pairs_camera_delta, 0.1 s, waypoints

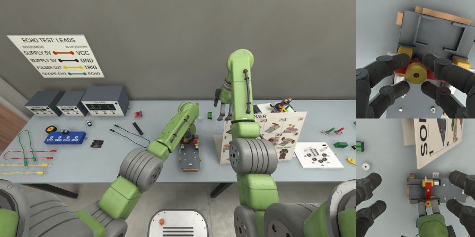R 209 -35 672, 0 62 79, 1 79 -62, 74, tips 18 -45 146, 18 45 147, -18 45 147, -18 -45 147. L 45 123 807, 0 62 79, 98 -16 12, 13, tips 19 14 147, 18 -14 147, -18 -14 146, -18 15 147. Base. Head 0 52. Camera 1596, 0 -62 -79

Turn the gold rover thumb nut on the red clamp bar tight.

R: position x=+0 y=+0 z=+0 rotation rx=+0.2 ry=-0.3 rz=+0.2 grip=+1 thumb thumb_x=+0 thumb_y=+0 thumb_z=+0 index index_x=+0 index_y=+0 index_z=+0 middle middle_x=+0 middle_y=+0 middle_z=+0 ring ring_x=+0 ring_y=+0 ring_z=+0 | L: position x=+1 y=+0 z=+0 rotation rx=-0.1 ry=-0.5 rz=-0.6 grip=+1 thumb thumb_x=+0 thumb_y=+0 thumb_z=+0 index index_x=+0 index_y=+0 index_z=+0 middle middle_x=+0 middle_y=-1 middle_z=+0 ring ring_x=+0 ring_y=+1 ring_z=+0 | base forward=+0 left=+0 turn_left=+0.0 | head pan=-0.2 tilt=+0.1
